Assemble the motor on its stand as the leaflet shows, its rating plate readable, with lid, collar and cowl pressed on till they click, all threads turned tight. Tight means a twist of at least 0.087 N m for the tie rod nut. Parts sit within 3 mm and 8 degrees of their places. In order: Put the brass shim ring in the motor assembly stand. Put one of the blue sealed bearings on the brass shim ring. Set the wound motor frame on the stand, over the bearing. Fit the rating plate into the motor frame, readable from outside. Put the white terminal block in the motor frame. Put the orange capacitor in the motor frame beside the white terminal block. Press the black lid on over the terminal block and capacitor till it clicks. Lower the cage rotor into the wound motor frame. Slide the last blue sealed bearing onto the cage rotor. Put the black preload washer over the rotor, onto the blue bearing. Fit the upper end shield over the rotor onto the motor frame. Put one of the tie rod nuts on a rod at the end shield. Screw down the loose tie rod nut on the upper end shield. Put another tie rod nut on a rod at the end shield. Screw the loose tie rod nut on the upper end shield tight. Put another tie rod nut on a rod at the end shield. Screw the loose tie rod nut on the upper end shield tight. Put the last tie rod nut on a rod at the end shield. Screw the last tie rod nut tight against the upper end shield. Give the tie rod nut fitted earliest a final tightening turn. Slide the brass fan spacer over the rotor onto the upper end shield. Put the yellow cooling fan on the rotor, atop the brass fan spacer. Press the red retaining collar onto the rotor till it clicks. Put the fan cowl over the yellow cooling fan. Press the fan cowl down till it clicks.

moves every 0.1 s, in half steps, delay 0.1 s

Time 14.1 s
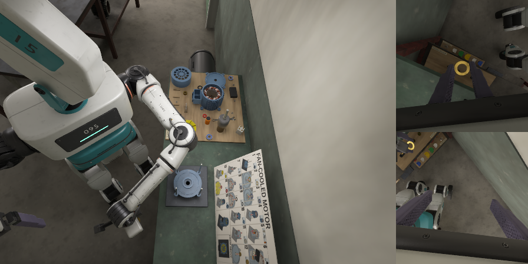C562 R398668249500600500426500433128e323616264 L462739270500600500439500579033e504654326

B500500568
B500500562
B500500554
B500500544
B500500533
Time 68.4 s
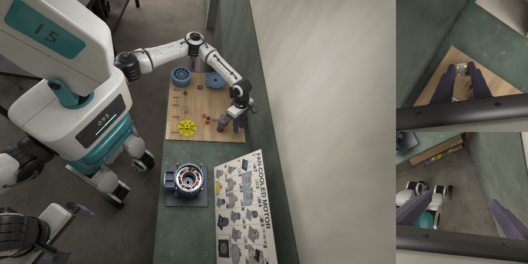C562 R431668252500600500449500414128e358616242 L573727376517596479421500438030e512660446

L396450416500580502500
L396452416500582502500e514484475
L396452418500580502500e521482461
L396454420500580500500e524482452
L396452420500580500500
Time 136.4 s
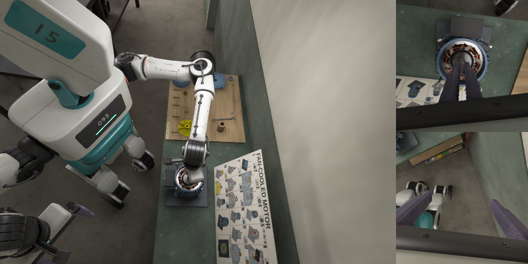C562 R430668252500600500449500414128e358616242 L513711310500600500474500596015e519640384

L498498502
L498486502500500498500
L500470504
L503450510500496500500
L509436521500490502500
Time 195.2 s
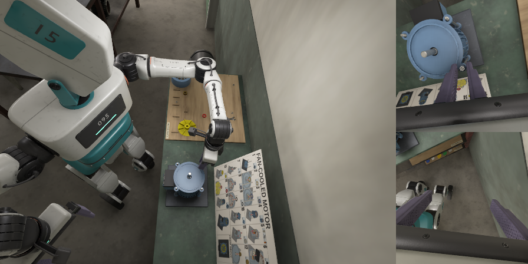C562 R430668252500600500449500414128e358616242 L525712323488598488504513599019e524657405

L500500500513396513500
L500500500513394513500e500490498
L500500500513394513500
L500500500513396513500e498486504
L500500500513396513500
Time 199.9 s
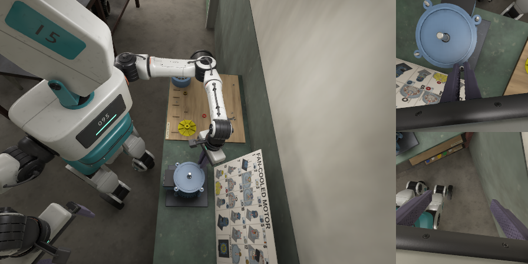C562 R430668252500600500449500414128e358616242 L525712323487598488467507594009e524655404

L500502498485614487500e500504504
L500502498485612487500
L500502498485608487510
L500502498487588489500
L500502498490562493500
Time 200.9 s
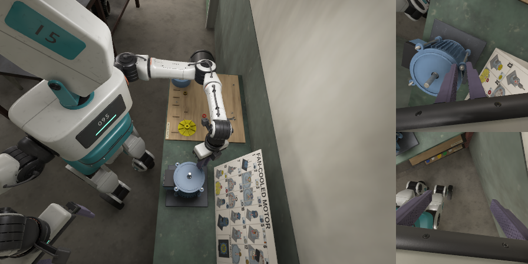C562 R431668252500600500449500414128e358616242 L525713322488598488583517553019e524659404

L500500500511410511500
L500500500513398513500
L500500500513396513500e500492500
L500500500513396513500
L500500500513396513500
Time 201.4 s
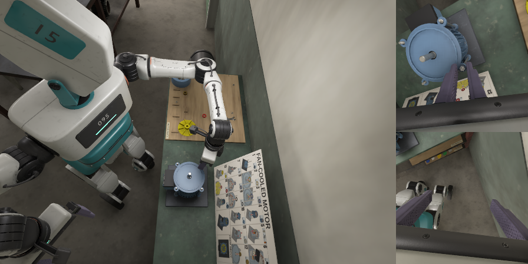C562 R431668252500600500449500414128e358616242 L525713322487598488516514598019e524657404

L500500500513396513500e500492498
L500500500513396513500
L500500500513396513500e498488502
Re500504502 L500500500513396513500
L500498500513394513500
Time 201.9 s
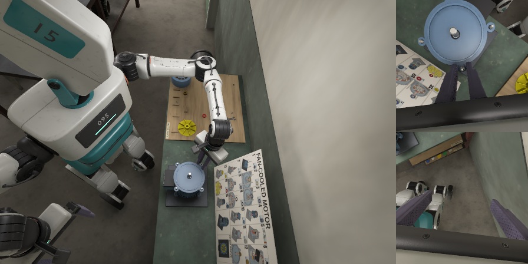C562 R430668252500600500449500414128e358616242 L525713322488598487432501574019e524655405

L500498500513394513500
L500504502513396513500
L500500500513396513500
L500500500513396513500
L500500500513396513500e498486502
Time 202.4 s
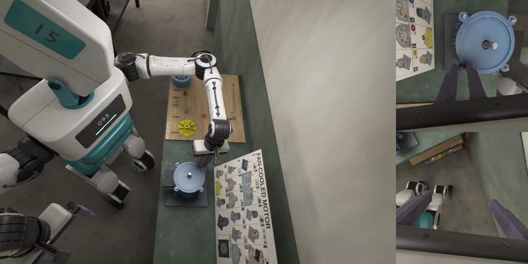C562 R431668252500600500449500414128e358616242 L525713322488599488405485472019e523652405

L500500500513396515500
L500498500513396515500
L500500500513396513500
L500500500513396513500e498486504
L500500500513396513500
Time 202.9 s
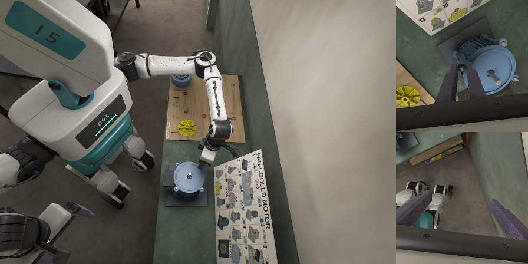C562 R431668252500600500449500414128e358616242 L525713322487598488466484407019e523650405

L500500500513396513500
L500500498513396513500
L500500500511400511488e498484502
L500500500509418509500
L500500500507440509500
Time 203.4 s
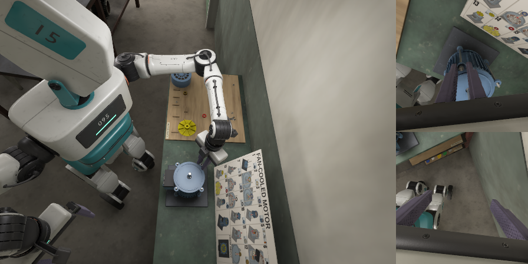C562 R431668252500600500449500414128e358616242 L525713322488599488568499427019e523646405

L500500500504468504500
hold
L502500500500498500500
hold
hold
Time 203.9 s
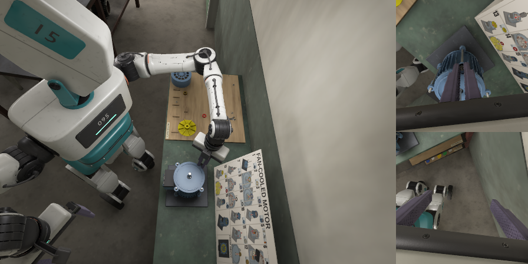C562 R430668252500600500449500414128e358616242 L525713322488598488586504449009e522645405

hold
L502500500498520498500
L502500500494544494500
L502500500491574491500
L502500498487600487500e502510496
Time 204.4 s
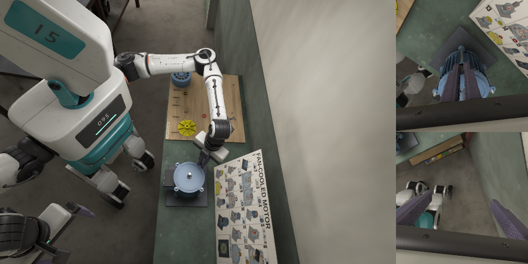C562 R430668252500600500449500414128e358616242 L525713323488598488572500430009e523646405

L502500498485610485500
L502500498485612485500
L502500498485614485500e500506500
L502500498485614485500
L502500498485614485500
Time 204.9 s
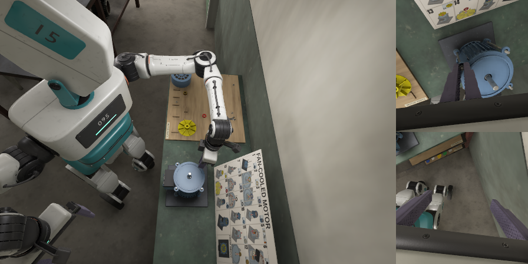C562 R430668252500600500449500414128e358616242 L525713323487599488474485405009e523649405

L502500498485614485500
L500500496485612487500e502510498
L500500496485612487500
L500500496483614485500e500504504
L500500496483614485500
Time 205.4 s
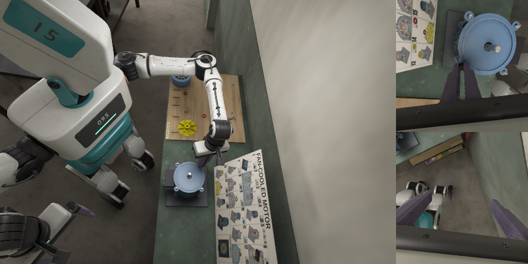C562 R431668252500600500449500414128e358615242 L525713323487599489403485481009e524653404

L500500496485614487500
L500500498485614487500
L500500498485612485500e500504504
L500500498485612485500
L500500498485614487500
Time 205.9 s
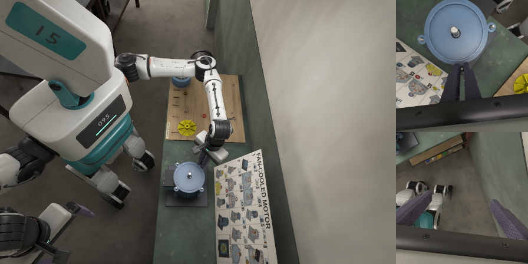C562 R430668252500600500449500414128e358616242 L525713323488599488438502579009e524655405

L500500498485614487500e502508500
L500502498485614485500
L500502498483614485500
L500502498483612487500
L500502498485608487510
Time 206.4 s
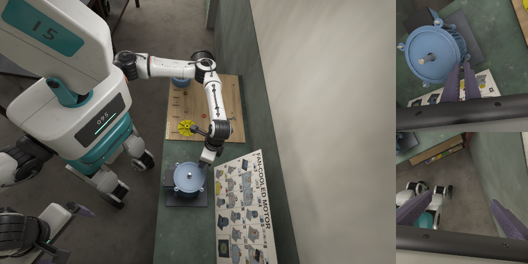C562 R430668252500600500449500414128e357615242 L525713323488599488542516589009e524657404

L500502498489588489500
L500502498492562493500
L500502498494530498500e502492502
L500500498498504500500
L500502500502484502500
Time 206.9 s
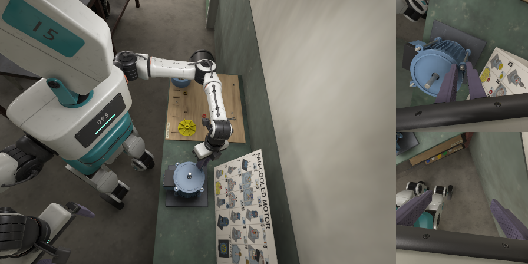C562 R430668252500600500449500414128e357615242 L525713322488598488586517549019e524658404

L500502500504468504500
L500502502508438507500
L498502502511410511500
L498502500513398513500e498490502
L500502500513396513500
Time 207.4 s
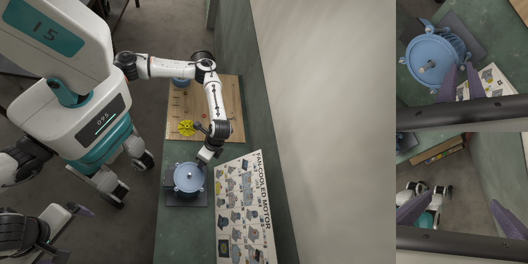C562 R430668252500600500449500414128e357615242 L525713322488598488545517588019e524658404

L500502502513396513500
L498500500513396515500
L500500500513394513500e500490500
L500500500513396513500
L500500500513396513500
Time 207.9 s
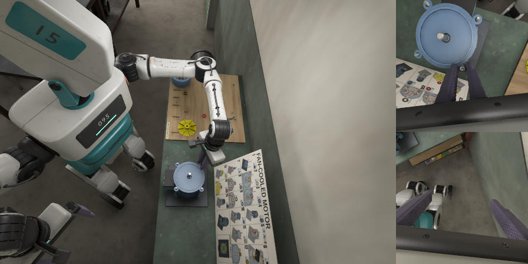C562 R431668252500600500449500414128e358616243 L525713322488598488457506590019e524656404

L500502500513396513500e500492498
L502500498513396513500
L500500500513396513500
L500500502513396513500e498486504
L500500500513396513500
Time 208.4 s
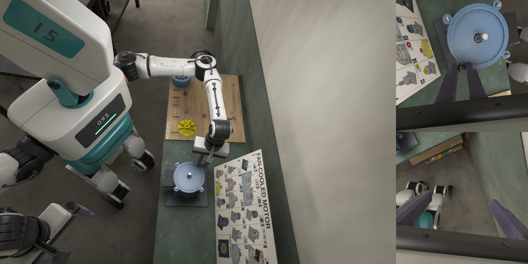C562 R430668252500600500449500414128e358616242 L525713322488598488401488502019e524654405

L500500498513396513500
L500500498513396513500
L500500500513394513500
L498500500513394513500e500488500
L498500500513396513500
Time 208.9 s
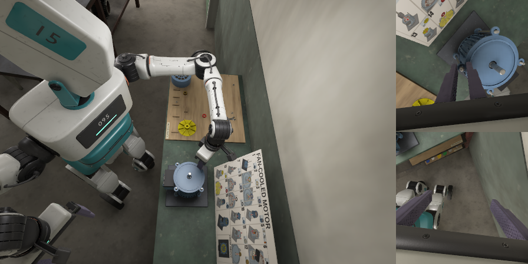C562 R431668252500600500449500414128e358616243 L525713322488599488448483416019e523652405

L500502500513396513500e498486502
L502502500513396513500
L502500500513396513500
L500500500511396513500e498486504
L500500500511400513488
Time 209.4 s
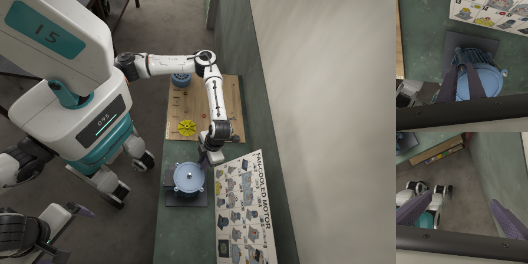C562 R431668252500600500449500414128e358616242 L525713322488599488544495410019e523648405

L500500500509418511500
L500500500508440507500
L500500500504468504500
L500500498502490502500
hold
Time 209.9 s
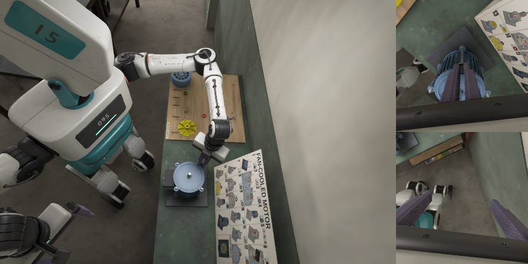C562 R430668252500600500449500414128e358616242 L525713322488598488586504448009e523646405

hold
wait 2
L500500500496518498500
L500500500494542494500
L500500498491574491500e500502502
L500500498487600487500
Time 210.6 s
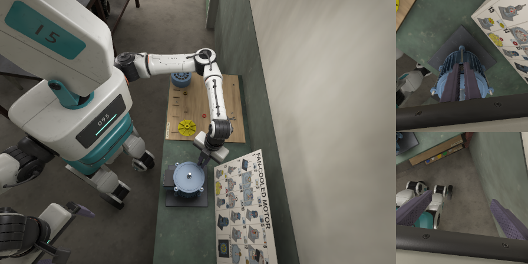C562 R431668252500600500449500414128e358616242 L525713323488599488577502436009e523647405

L502500498485610485500
L502502498485614487500
L502502498485614487500e502512498
L502502498485612485500
L502502498485612485500
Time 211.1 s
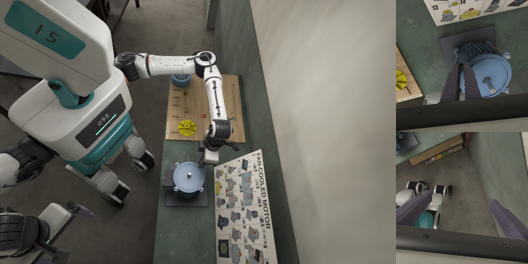C562 R430668252500600500449500414128e358616242 L525713323487598488484486402009e523650405

L502502496485614485500e500508500
L500502496485614487500
L500502496483614487500
L500502496483614487500e502510504
L500502496483612485500
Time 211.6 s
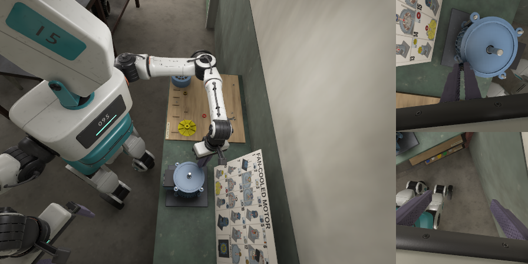C562 R430668252500600500449500414128e358616243 L525713323487599489409484461009e523653405

L500502496485612485500
L500502496485614487500e500506500
L500502496485614487500
L498502496485612487500
L498502496485612487500
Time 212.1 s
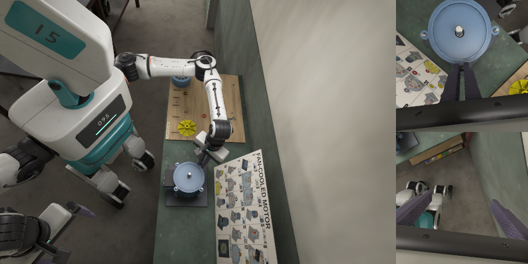C562 R430668252500600500449500414128e358616242 L525713323488599488431500572009e524655405

L498500496483614487500e500506502
L498502498483614485500
L498502498483614485500
L498502498485614487500
L498502498485608487510e502506500
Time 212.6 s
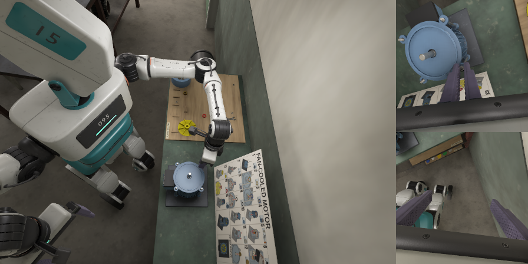C562 R431668252500600500449500414128e358616243 L525713323488599488532515593009e524657404

L498502498489588489500
L498502498490562493500
L500502498496530498500
L502502500500504500500
L502502500502486502500
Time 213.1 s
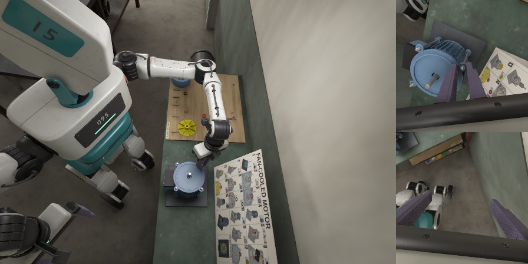C562 R430668252500600500449500414128e357615242 L525713322488599488586516549019e524658404

L500502500504468504500
L500502502507436509500
L500502502511410511500
L500502500513398513500
L500502500513396513500
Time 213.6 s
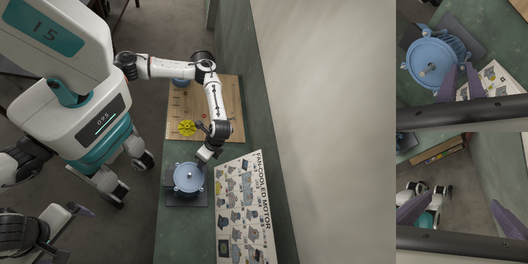C562 R430668252500600500449500414128e357615242 L525713322488598488562517577019e524659404

L498502500513396513500
L498502500513396513500
L500502500513396513500
L502502500513396513500
L502502500513394513500
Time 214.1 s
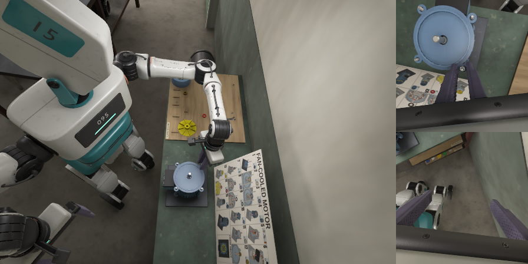C562 R430668252500600500449500414128e357615242 L525713322488598488467508594019e524659404

Re500500502 L500498500513394513500e498460504
L500498500513396513500
L500498500513396513500
L500500500513396513500e498488500
L500502500513396513500
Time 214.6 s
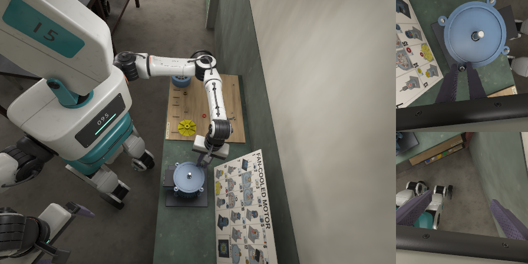C562 R430668252500600500449500414128e357615242 L525713322488598488401489512019e524654405

L500502498513396513500
L502502498513396513500
L502502498513396513500e500490498
L500502498513396513500
L500502498513396513500
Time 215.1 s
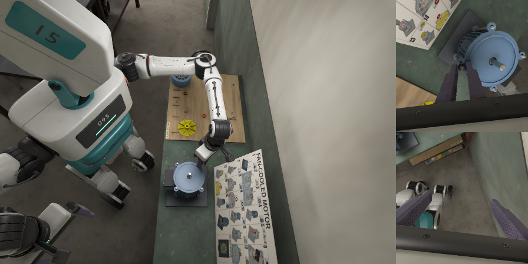C562 R430668252500600500449500414128e358616243 L525713323488598488431483430019e523651405

L500502500513394513500e498488502
L502502500513394513500
L502502500513396513500
L500502498513396513500e498488500
L500500498511400513488
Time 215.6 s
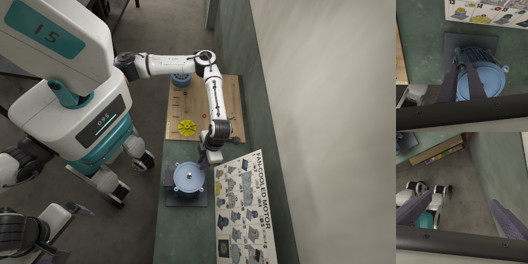C562 R430668252500600500449500414128e358616242 L525713322488599488534493406019e523649405

L500498500509418511500
L500500500508440507500
L500500500504468504500
L500502498502490502500
L500502498500498500500
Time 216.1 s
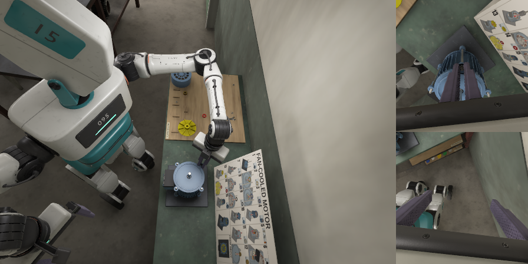C562 R430668252500600500449500414128e358616242 L525713323488598488585504448009e523647405

hold
hold
hold
L500502498498520498500
L500502498494544496500e500500500
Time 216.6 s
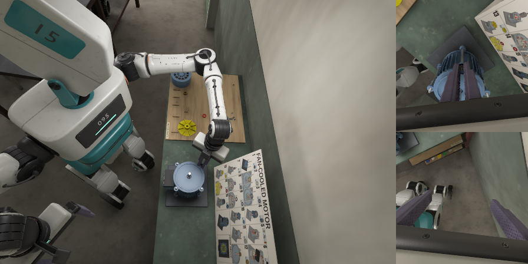C562 R430668252500600500449500414128e358616242 L525713322488599488585504447009e523646405

L500502498491570491500
L500502498489592489500
L500502498487602487500
L502502498485604487500e502510500
L502502498485604487500
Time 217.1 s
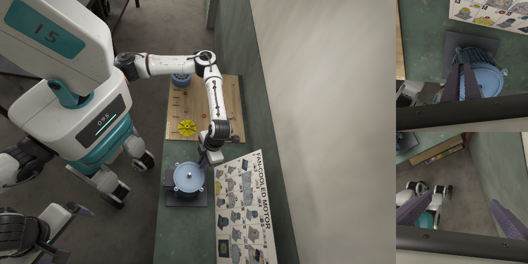C562 R430668252500600500449500414128e358616242 L525713323488599488523491403009e523649405

L502502498487604487500
L502502498487604487500e500506500
L502502496485604487500
L502502496485602487500
L500502496485602487500
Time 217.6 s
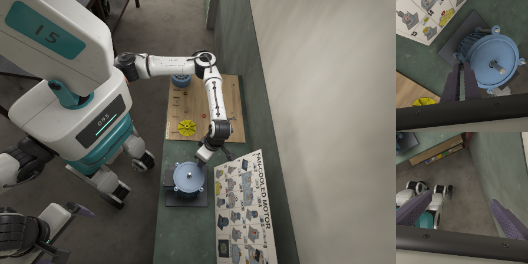C562 R430668252500600500449500414128e358616243 L525713323488599489432483429009e523651405

L500502496485604487500e502510498
L500502496485604489500
L500502496485604487500
L500502496485604487500e500506502
L500502496487604487500
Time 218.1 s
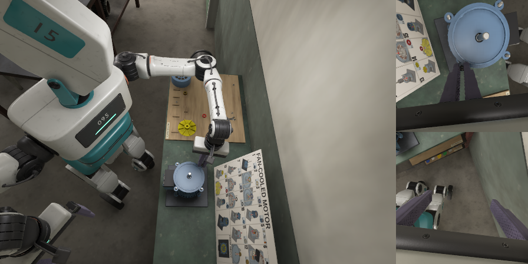C562 R430668252500600500449500414128e357615242 L525713323488599488402491520009e524654405

L498502496487604487500
L498502496487604489500
L498502496485604489500e500504502
L498500496485604487500
L498500496485602487500
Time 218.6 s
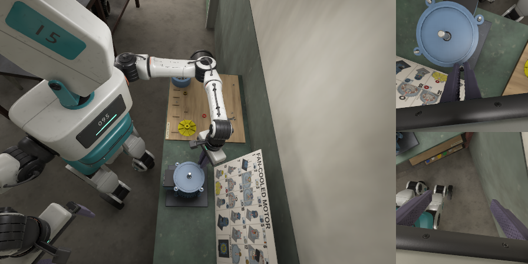C562 R430668252500600500449500414128e358616243 L525713323488599488462506592009e524655404

L498502498489584489500
L498502498490560493500
L498502498494534498500
hold
hold
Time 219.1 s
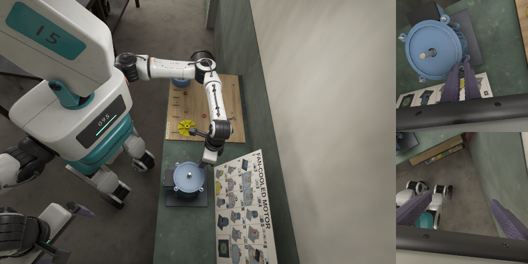C562 R431668252500600500449500414128e358616243 L525713323488599489519514597009e524657404

L498502498498500500510
hold
hold
hold
L500500500
L500490500
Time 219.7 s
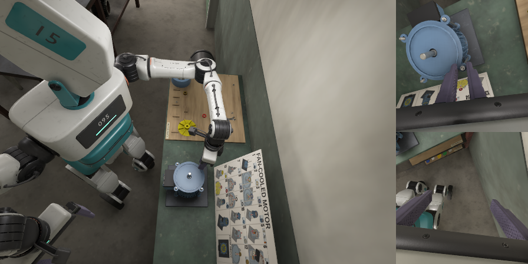C562 R430668252500600500449500414128e358616243 L525713322488599488520514597019e524658404

L500478500
L504464506500496500500e500478502
L509458515502492500500e499476510
L518468529502486498500e498484524
L525486546502478498503e497492542
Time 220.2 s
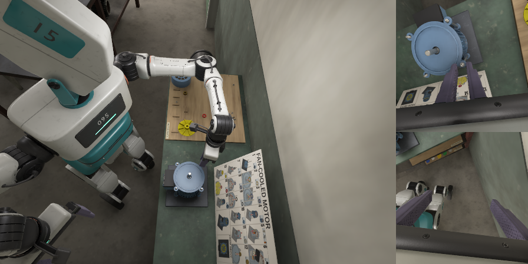C562 R431668252500600500449500414128e357615242 L526706324488599488517514598019e524654405

L532504560502470498500e496502556
L537520569502466498500e494510562
L539530571504466498500e489508565
L539530571504466498500
L539528569504464498500
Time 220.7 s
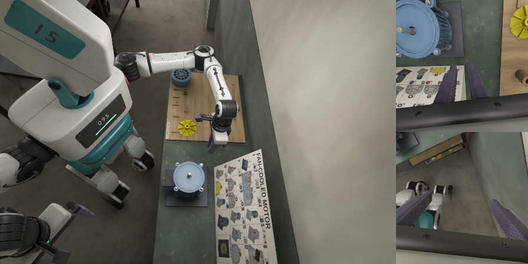C562 R431668252500600500449500414128e357616242 L535708340494599488489512599022e522654421

L539530571504464500500
L539530573504466500500
L539528573504466498500
L537528571504464498500
L539528571504464498500
